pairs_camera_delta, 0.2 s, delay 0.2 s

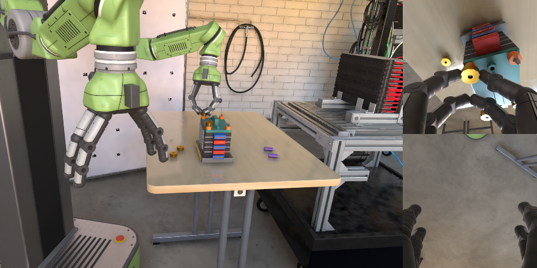R -134 46 494, -5 94 33, 74 -19 65, 126, tips 18 -74 147, 18 74 147, -18 74 147, -18 -74 147. L 6 -76 1009, -11 99 5, 98 12 -16, 19, tips 18 18 146, 18 -18 146, -18 -7 142, -18 7 142. Base. Camera 1099, 5 -94 -33

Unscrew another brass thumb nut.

R: position x=+0 y=+0 z=+0 | L: position x=+14 y=-1 z=+4 rotation rx=+3.3 ry=-53.6 rz=-19.2 grip=-15 thumb thumb_x=+0 thumb_y=-11 thumb_z=-4 index index_x=+0 index_y=+15 index_z=-6 middle middle_x=+0 middle_y=+4 middle_z=-1 ring ring_x=+0 ring_y=-5 ring_z=-1 | base forward=+0 left=+0 turn_left=+0.0
